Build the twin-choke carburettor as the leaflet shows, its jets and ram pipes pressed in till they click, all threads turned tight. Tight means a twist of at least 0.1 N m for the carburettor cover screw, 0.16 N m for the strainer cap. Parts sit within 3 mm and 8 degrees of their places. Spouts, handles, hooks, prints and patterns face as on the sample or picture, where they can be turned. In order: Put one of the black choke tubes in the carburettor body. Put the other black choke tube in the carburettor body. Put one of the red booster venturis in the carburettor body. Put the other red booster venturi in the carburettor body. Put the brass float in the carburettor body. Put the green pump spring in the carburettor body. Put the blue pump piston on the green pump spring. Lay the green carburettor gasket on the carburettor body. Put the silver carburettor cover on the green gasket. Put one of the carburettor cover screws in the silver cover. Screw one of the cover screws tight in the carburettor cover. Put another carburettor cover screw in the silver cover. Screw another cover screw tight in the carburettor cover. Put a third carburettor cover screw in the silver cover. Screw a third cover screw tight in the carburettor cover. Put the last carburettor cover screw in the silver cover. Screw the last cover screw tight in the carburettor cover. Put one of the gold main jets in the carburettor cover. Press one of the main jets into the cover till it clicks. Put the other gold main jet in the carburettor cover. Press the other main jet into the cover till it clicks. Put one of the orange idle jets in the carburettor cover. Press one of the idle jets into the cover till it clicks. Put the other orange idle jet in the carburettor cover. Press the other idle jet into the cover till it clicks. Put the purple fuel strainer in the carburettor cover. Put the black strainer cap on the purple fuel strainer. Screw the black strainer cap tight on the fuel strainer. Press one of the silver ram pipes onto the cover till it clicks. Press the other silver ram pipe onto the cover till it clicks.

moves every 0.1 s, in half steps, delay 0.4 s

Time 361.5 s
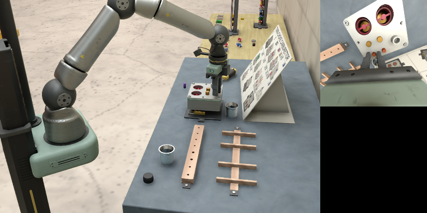C528 R549662582500600500551500586019e465571578

R486456532
R472476559
R465502580500500500506
R460512591
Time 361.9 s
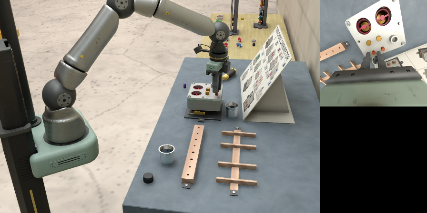C528 R549658583500600500551500586019e464570578

R460512591
R460512591
R459514593
R459514593
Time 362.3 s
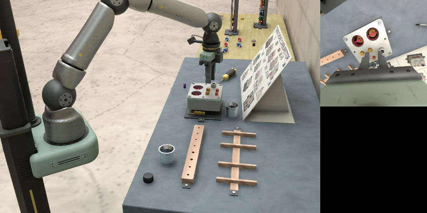C528 R543654597500600500551500586025e459568581

R460512591
R460512591
R458514590
R460520587
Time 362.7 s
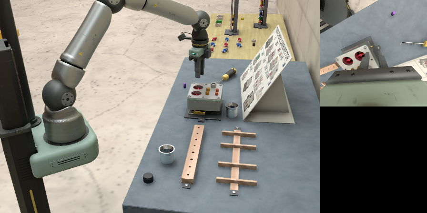C528 R534657618500600500551500586025e454568589

R465530580
R478554550e494526537
R491568520
R498558503
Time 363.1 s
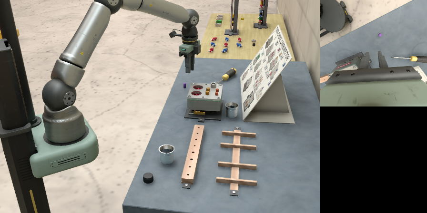C528 R526660638500600500551500586025e450571597

R500538500
R501518498
hold
hold
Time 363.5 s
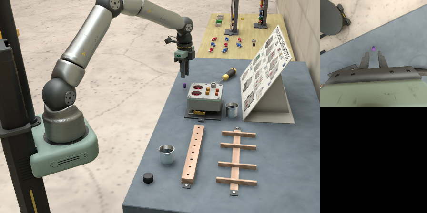C528 R521672648500600500551500586025e450577605

hold
hold
hold
R500510500
R497522501
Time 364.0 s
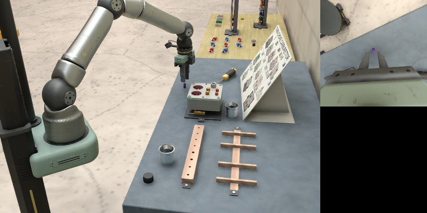C528 R522675648500600500551500586025e451579606

R497524501
R499518502
R502510501
hold
R500500500
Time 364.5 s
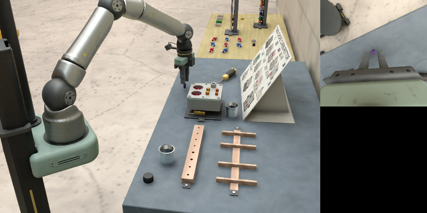C528 R521678647500600500551500586025e451579606

R500500500500500500482
hold
hold
hold
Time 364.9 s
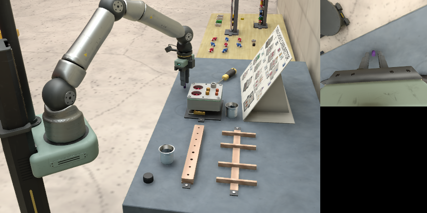C528 R522680648500600500551500586025e452580607

hold
R500500500500500500497
R500500500500500500497
R500500500500500500497
R500500500500500500497
R500498500500500500497
R500488500500500500497
R501474498500500500497
R508456484500500500497
R520446467500500500497
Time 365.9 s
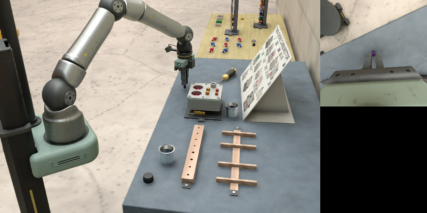C528 R522680648500600500551500586010e452580607

R533450445500500500497
R541458429500500500497
R546462422500500500497
R546462422500500500497
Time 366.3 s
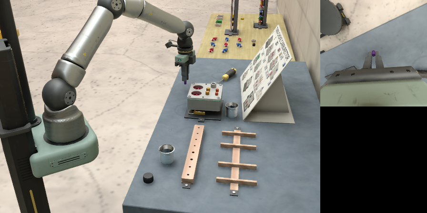C528 R523673645500600500551500586010e451578605

R547464423500500500497
R548462422500500500497
R547462421499500502497
R546464422498500499497
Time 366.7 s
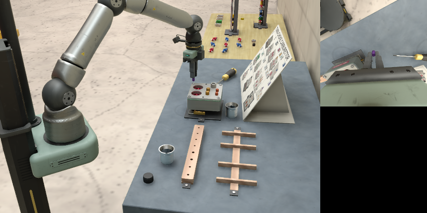C528 R532663630500600500551500586010e453573597

R544466428498500499497
R535472437500500500497
R524494461500500500497
R511510483500500500497
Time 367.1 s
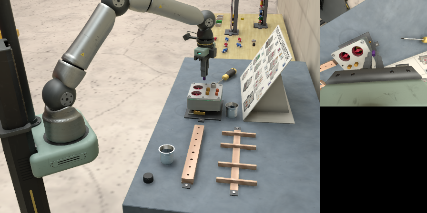C528 R542655612500600500551500586010e458571589

R502512497500500500497
R501506498500500500497
R500500500500500500497
R500500500500500500497
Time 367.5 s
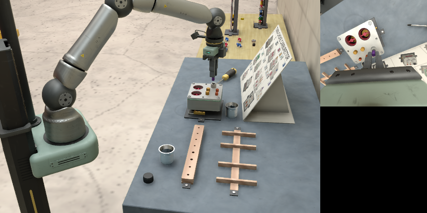C528 R548651601500600500550500586010e462571583

R500500500500500500497
R499504502500500500497
R501506503500500500497
R501508503500500500497
R500510500500500500497
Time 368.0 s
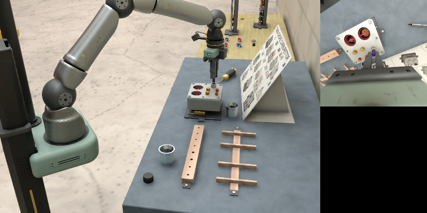C528 R548652600500600500550500586010e462571583

R500510500500500500497
R500508500500500500497
R500506500500500500497
R500502500500500500497
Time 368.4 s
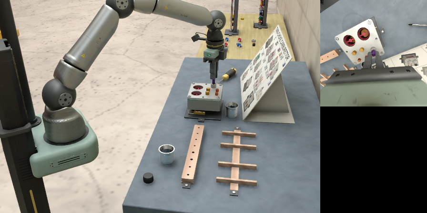C528 R548653601500600500550500586010e463572584

R500500500500500500497
R500500500500500500497
R500500500500500500497
R500510500
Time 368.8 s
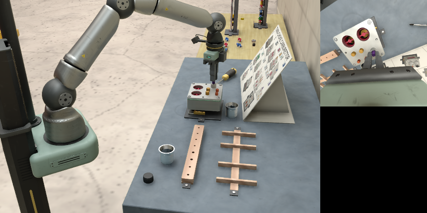C528 R548655601500600500550500586010e463572584

R500518500500500500497
R500516500
R500508500500500500510
hold
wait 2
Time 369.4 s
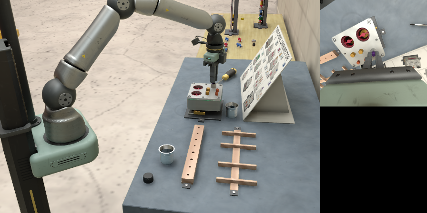C528 R548657601500600500550500586010e463573584

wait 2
R500484500
R498470496500496500500
R490466479500484500500
R479472459500472500524
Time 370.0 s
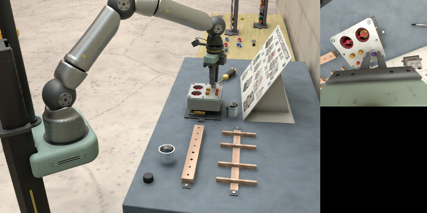C528 R548658601500600500550500586020e464573584

R466488436500466500500
R457504418500464500500
R455512409500464500500
R452514410500464500500
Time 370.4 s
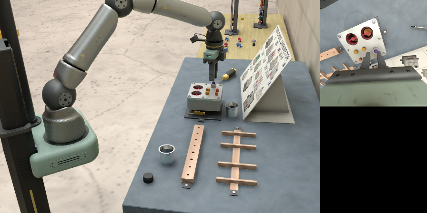C528 R547653598500600500543500590020e462570582

R451514411500464500500
R454512408499462502500
R455512409499462502500
R454514411500464500500
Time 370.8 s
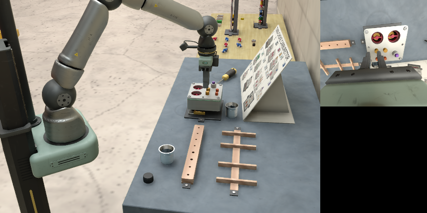C528 R537653580500600500517500599026e455561573

R452512410500464500500
R452512410498464499500
R454514411497464501500
R455512409499462502500
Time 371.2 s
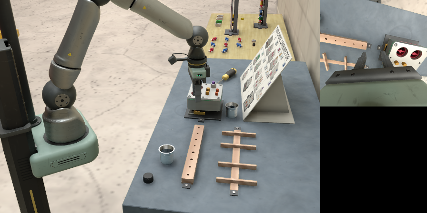C528 R527656560500600500488500599044e448555562

R455512409500462500500
R452512410500462500500
R452514410500464500500
R455514409500464500500
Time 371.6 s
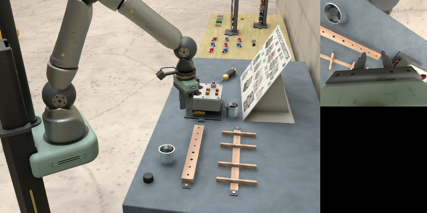C528 R516659540500600500461500592044e441551554

R452514410499462502500
R452512410499462502500
R455512409500464500500
R455514409498464499500
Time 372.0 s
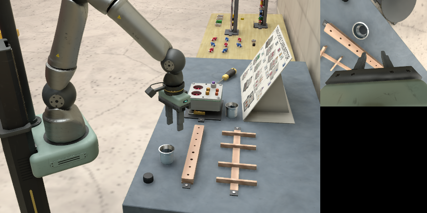C528 R505662520500600501437500578044e437550547

R452514410498462499500
R455514414500462500500
R463526429499466502500e521512473
R475540452499470502500e528514476
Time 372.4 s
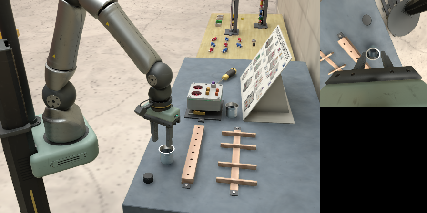C528 R495665500500600501418500557044e436550540

R490540476498480499500
R496532492498492499500
R499518502500498500500
hold
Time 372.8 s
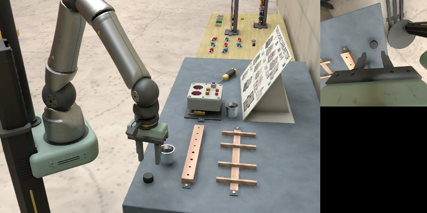C528 R485670483500600501405500533044e438551534

hold
hold
hold
R500512500
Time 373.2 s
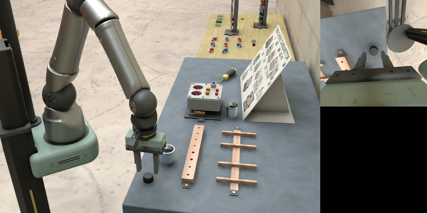C528 R484676482500600500404500526044e442553530

R498522499
R498524499
R500518500
R502516501
R502514501
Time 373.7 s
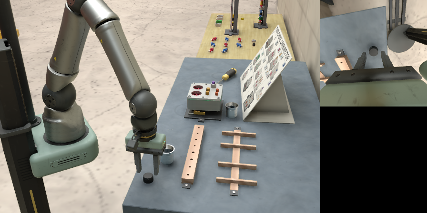C528 R484678482500600500404500526044e443554530

R500508500
hold
hold
R500500500500500500481
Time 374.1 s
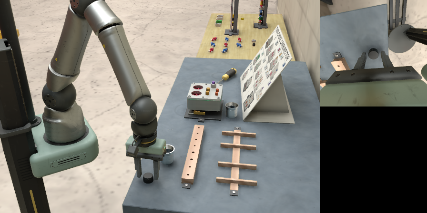C528 R484681481500600500404500527044e446555528

hold
hold
hold
hold
R500500500500500500493
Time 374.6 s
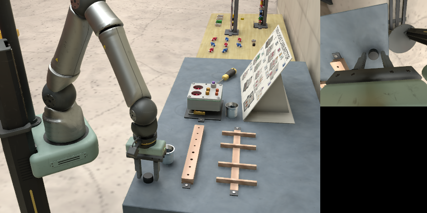C528 R484682481500600500404500526032e446556528

hold
R500500500500500500504
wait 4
R500486500
R500468500500498500500
R502446504500490500500
R507432514500484500500
R522442542500480500500
R538464572500478500500
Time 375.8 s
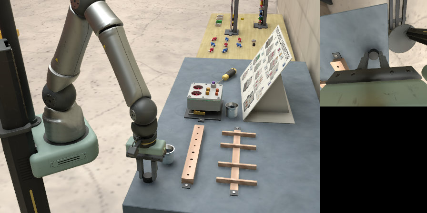C528 R484681481500600500404500527030e445555528

R547480587499478502500
R545486591500478500500
R545488591500480500500
R546488592502480501500
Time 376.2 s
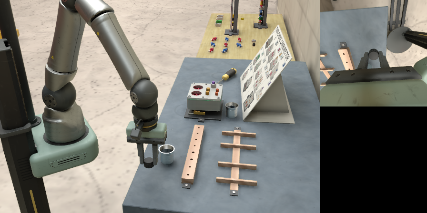C528 R487669486501600500401501516030e437551533

R548488590502478501500
R549488589501478498500
R548488590501480498500
R548488590500480500500
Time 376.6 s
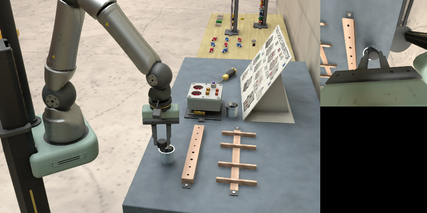C528 R497665505500600499400500499030e435549540

R548488590500480500500
R546488592500480500500
R546488589501478498500
R546488589501478498500
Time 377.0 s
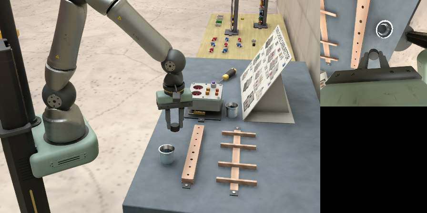C528 R508662525500600500401500483030e437550544

R548486590500480500500
R546488592500480500500
R548488590500480500500
R546488589501480498500e537522535
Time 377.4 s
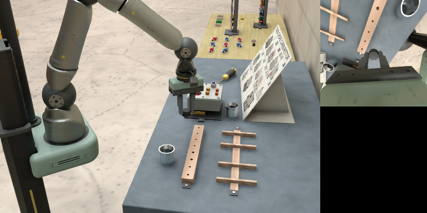C528 R519659545500600500405500467030e443552549

R548490590503478499500
R546488589500478500500
R547488587500480500500
R545488591501480498500
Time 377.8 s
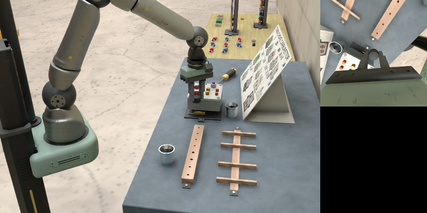C528 R529656565500600499412500453030e450556555

R543490582501480498500
R537492571500484500500
R525506546500490500500
R511518522501488498500
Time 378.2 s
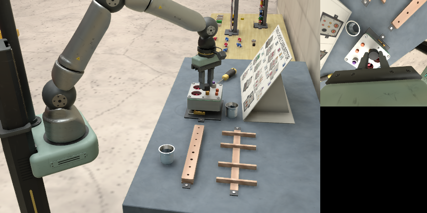C528 R540654585500600500421500439030e459562562

R504514505503460499500
R500504500500428500500
R499500497500412500500
R500500500500410500500
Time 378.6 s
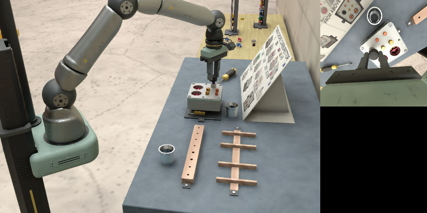C528 R548653600500600499428499430030e467569569

R500500500500410500500
R500500500500414500500
R498500499500432500500
R500502500500450500500e516510465
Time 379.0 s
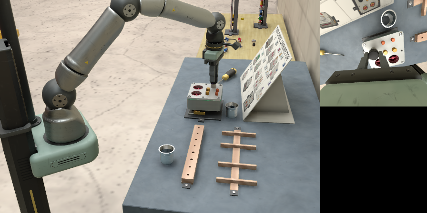C528 R548655601500600500468500405030e469570566

R499502502499458502500e536524433
R501502498501460503500e548540412
R501498498503470499500e538538427
R500496500501486498500
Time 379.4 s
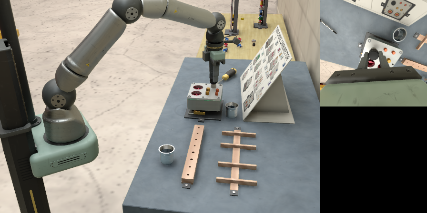C528 R548655600500600500529500404030e471571562

hold
hold
R500500500
R501500503
